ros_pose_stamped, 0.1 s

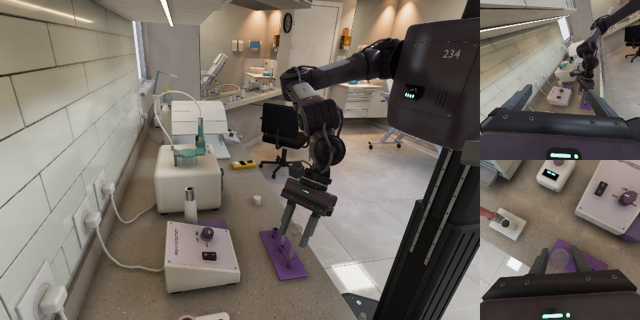R 484 98 107, 37 24 -90, 55 -84 0, 46. L 423 354 394, 44 -88 -21, -84 -32 -43, 110. Camera 719 525 494, -21 -89 -40, -98 21 4
right_pose: {position: {x: 0.4844, y: 0.0976, z: 0.1071}, orientation: {x: -0.933, y: -0.278, z: -0.218, w: 0.066}}
right_gripper: {position: 0.0456}
left_pose: {position: {x: 0.4229, y: 0.3543, z: 0.3944}, orientation: {x: 0.550, y: -0.548, z: 0.597, w: 0.201}}
left_gripper: {position: 0.1100}

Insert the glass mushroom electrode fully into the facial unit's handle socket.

right_pose: {position: {x: 0.4844, y: 0.0979, z: 0.1072}, orientation: {x: -0.933, y: -0.278, z: -0.218, w: 0.065}}
right_gripper: {position: 0.0426}
left_pose: {position: {x: 0.4227, y: 0.3540, z: 0.3946}, orientation: {x: 0.549, y: -0.549, z: 0.597, w: 0.200}}
